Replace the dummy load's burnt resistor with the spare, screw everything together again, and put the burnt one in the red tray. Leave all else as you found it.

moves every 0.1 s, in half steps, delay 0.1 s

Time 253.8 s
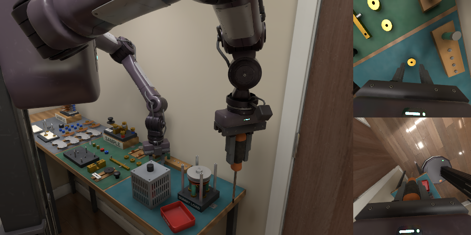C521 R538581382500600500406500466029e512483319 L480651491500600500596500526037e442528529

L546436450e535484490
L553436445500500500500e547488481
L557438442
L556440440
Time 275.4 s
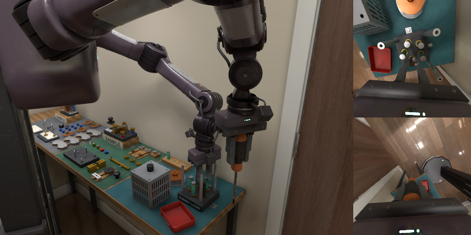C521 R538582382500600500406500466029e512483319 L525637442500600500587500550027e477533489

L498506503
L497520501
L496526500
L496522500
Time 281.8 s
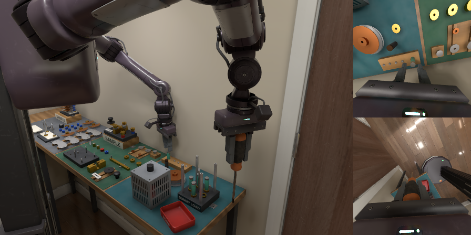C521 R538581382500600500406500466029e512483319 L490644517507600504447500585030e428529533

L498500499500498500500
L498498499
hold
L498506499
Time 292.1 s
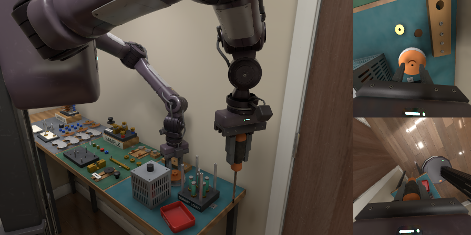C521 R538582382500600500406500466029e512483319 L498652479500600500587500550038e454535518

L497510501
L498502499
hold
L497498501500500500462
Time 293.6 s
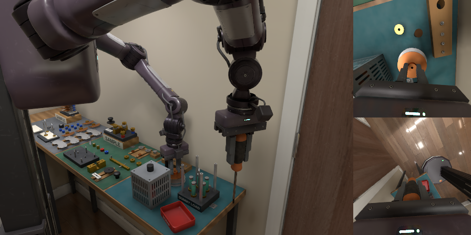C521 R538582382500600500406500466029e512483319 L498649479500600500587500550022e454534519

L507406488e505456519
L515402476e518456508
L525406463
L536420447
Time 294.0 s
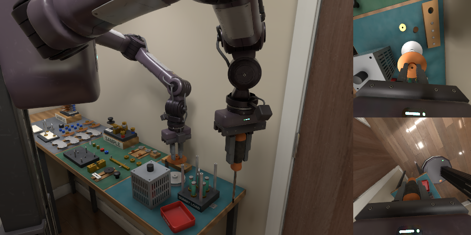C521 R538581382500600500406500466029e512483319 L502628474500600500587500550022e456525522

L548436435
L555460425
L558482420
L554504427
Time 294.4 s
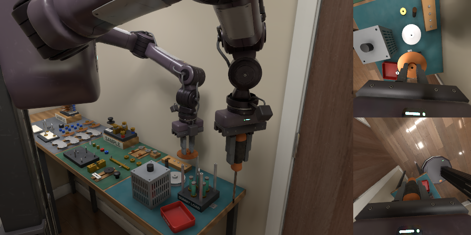C521 R538582382500600500406500466029e512483319 L514619458500600500587501550022e469524510

L543520439
L524530465
L506528490e512508475
L497516501
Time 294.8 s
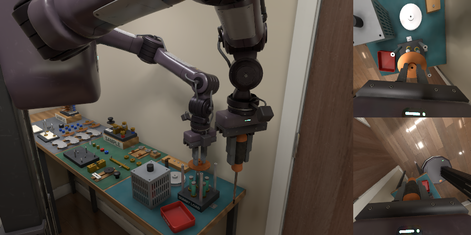C521 R538582382500600500406500466029e512483319 L521625449499600500587501550022e475527499

L498502503
hold
hold
L497500498
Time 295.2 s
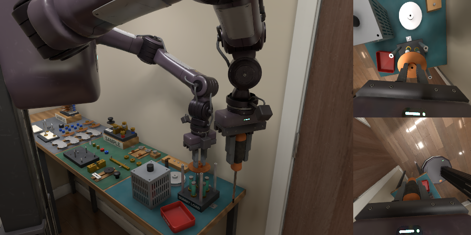C521 R538582382500600500406500466029e512483319 L521626449500600500587500550022e475527499

L497502498
L497504501
L496502503
L496502503
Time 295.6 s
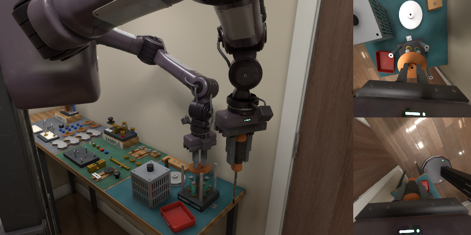C521 R538582382500600500406500466029e512483319 L521627449500600500587500550022e475527499

L496504503
hold
hold
L495500504
L497496505
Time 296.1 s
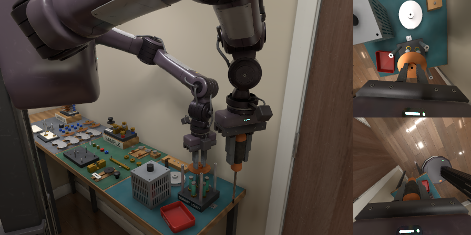C521 R538582382500600500406500466029e512483319 L521627449500600500587500550022e475527499

L497494505
L496496503
hold
L496500500
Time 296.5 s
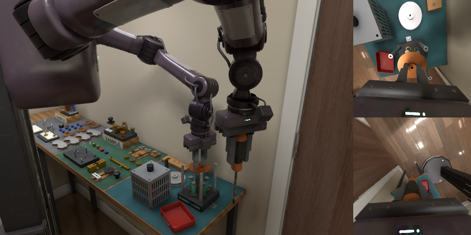C521 R538582382500600500406500466029e512483319 L521626449500600500587500550022e475527499

L497504501
L497504501
hold
L497498501
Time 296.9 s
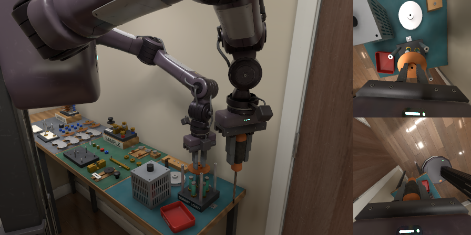C521 R538582382500600500406500466029e512483319 L521627449500600500587500550022e475528499

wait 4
L496498503
hold
hold
hold
L496514503
L496530503
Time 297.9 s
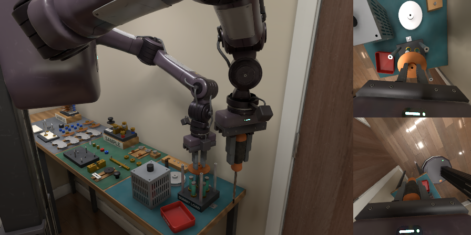C521 R538582382500600500406500466029e512483319 L521628449500600500587500550022e475528499

L497536501
L497534501
L497528501
L496520503
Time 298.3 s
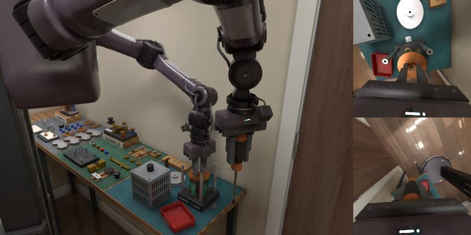C521 R538582382500600500406500466029e512483319 L521636449500600500587501550022e474532496

L497508501
L496502500501500498514
hold
L496500503
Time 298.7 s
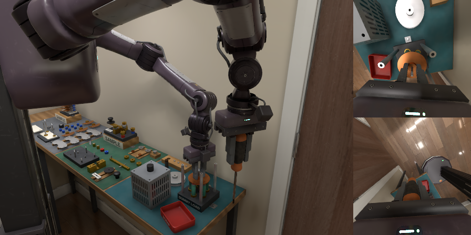C521 R538582382500600500406500466029e512483319 L521638449500600500587499550022e474533495

hold
hold
hold
L497494501
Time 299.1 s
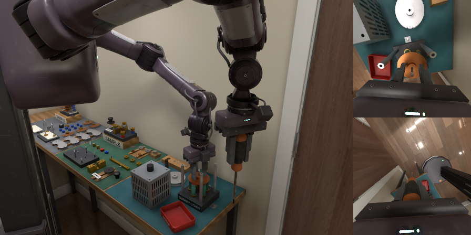C521 R538582382500600500406500466029e512483319 L521638449500600500587500550036e474533495

L497472501
L497446501
L496422503500500500503
L493406505e506454526
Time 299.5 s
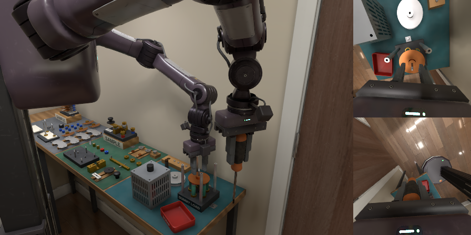C521 R538582382500600500406500466029e512483319 L521628449500600500587499550036e474529499

L490408510e505446528
L485422519e502442529
L475456529e491460532
L466492541
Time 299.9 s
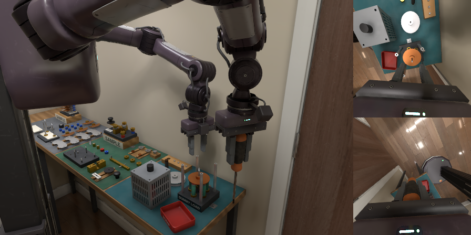C521 R538582382500600500406500466029e512483319 L518612453501600500587499550039e474517507

L460530551
L456558555
L457576554
L459582548
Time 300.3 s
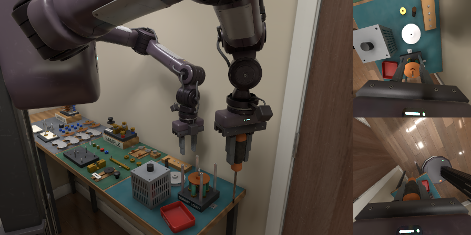C521 R538582382500600500406500466029e512483319 L509623465500600500587500550039e465522515

L462584548
L464584544
L466584541
L470578538
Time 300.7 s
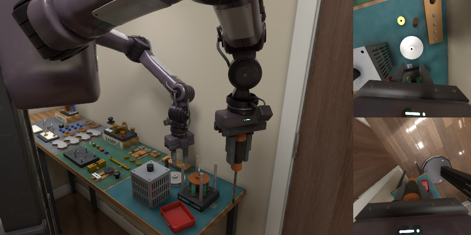C521 R538582382500600500406500466029e512483319 L501642474500600500587500550039e458530518

L476560530
L483540518
L492520507
hold
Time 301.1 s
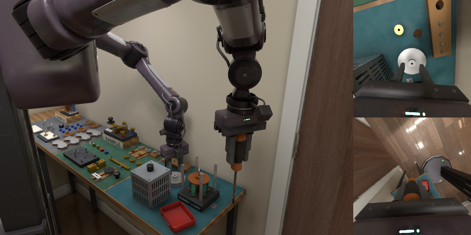C521 R538582382500600500406500466029e512483319 L498652479500600500587500550039e456534518

L498498499
hold
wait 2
L497510501
L497520501
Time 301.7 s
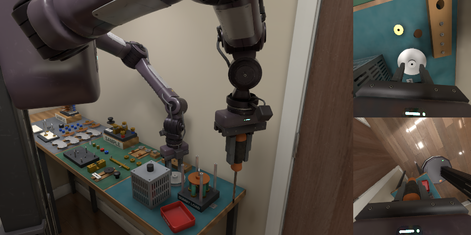C521 R538582382500600500406500466029e512483319 L498653479500600500587500550039e456534517

L496524500
L497520501
L497512501
hold
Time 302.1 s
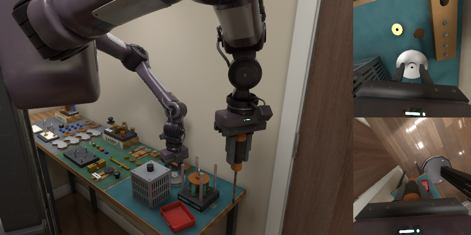C521 R538582382500600500406500466029e512483319 L498658479500600500587500550039e456537515

hold
L498498499500500500461
hold
hold
hold
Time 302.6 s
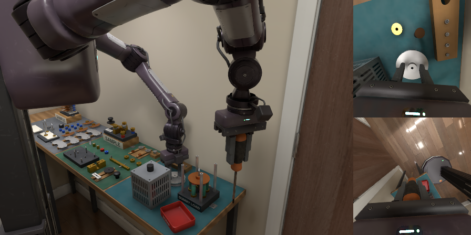C521 R538582382500600500406500466029e512483319 L498658479500600500587500550029e456537515

L497498501
hold
L497494501
L497476501
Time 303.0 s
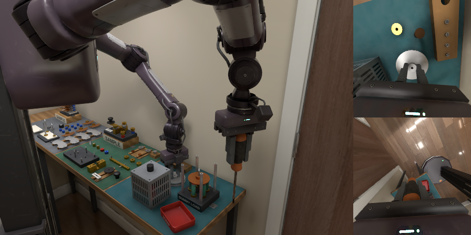C521 R538582382500600500406500466029e512483319 L498657479500600500587500550021e456537515

L500452500
L502428497
L505410491e501456523
L510404483e509454517
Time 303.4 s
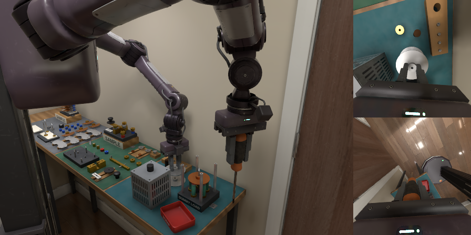C521 R538582382500600500406500466029e512483319 L499643478500600500587499550021e455529521

L517406473e518462505
L526414462e527470492
L536422451e539476478
L543438439e551484462
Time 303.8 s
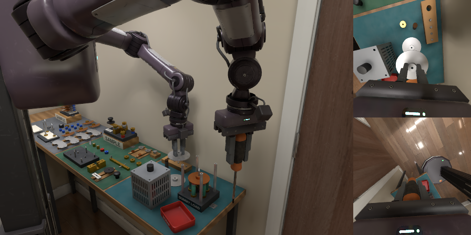C521 R538582382500600500406500466029e512483319 L505623470500600500587500550021e460522520

L550454430e559490448
L555476425e558500436
L554498427e554510427
L539518442e540514435
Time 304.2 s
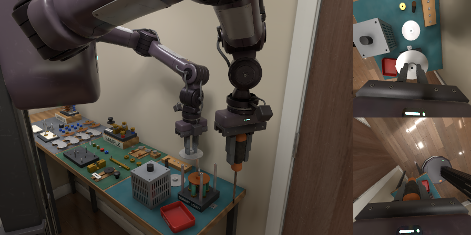C521 R538582382500600500406500466029e512483319 L517618454500600500587500550021e473522506

L525532463e524516452
L510536485
L500530500
L495518504
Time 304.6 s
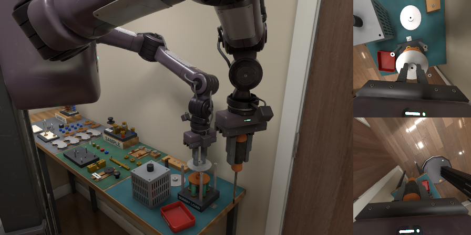C521 R538582382500600500406500466029e512483319 L521625449500600500587500550021e476525499

hold
hold
hold
L498498499
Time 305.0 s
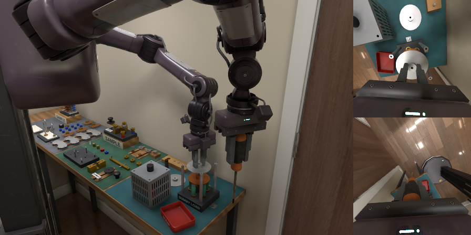C521 R538582382500600500406500466029e512483319 L521626449500600500587500550021e476526499

L498500499
L497504501
L495504502
L496504500
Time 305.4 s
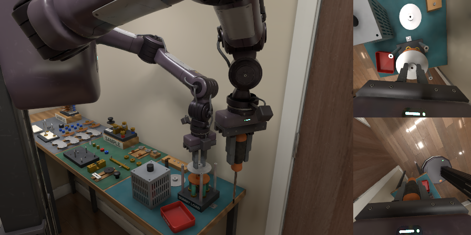C521 R538582382500600500406500466029e512483319 L521627449500600500587500550021e476526499

L497504501
hold
hold
hold
L497516501
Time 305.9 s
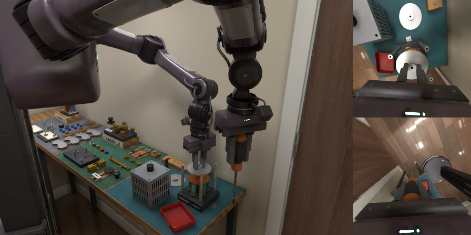C521 R538582382500600500406500466029e512483319 L521628449500600500587500550021e476527498

L497534501
L497534501
L497524501
L496512500
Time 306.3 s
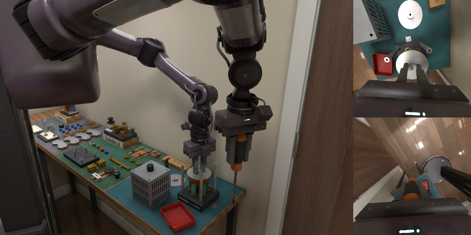C521 R538582382500600500406500466029e512483319 L521634449500600500587500550021e475530496

L497502501498500499515
hold
hold
hold
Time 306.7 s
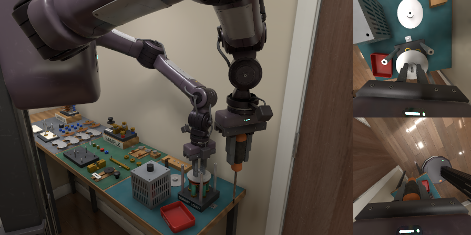C521 R538582382500600500406500466029e512483319 L521635449500600500587500550035e475530496

L496494503
L496474503
L496450503
L493440508
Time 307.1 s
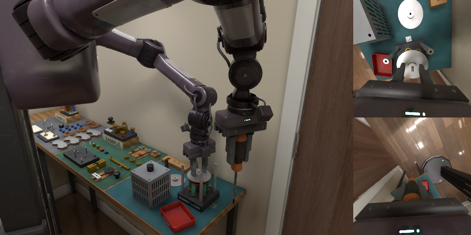C521 R538582382500600500406500466029e512483319 L521631449500600499587500550036e475528498

L485442515
L470456538e486470542
L454476559e468478558
L444502572
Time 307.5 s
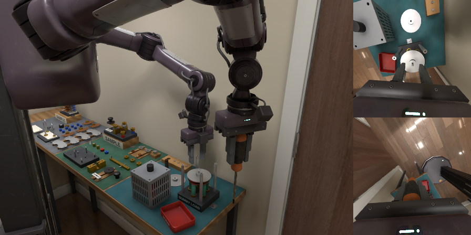C521 R538582382500600500406500466029e512483319 L517620455500600500587500550036e470522509

L440524574
L445546570
L450562561
L460576551
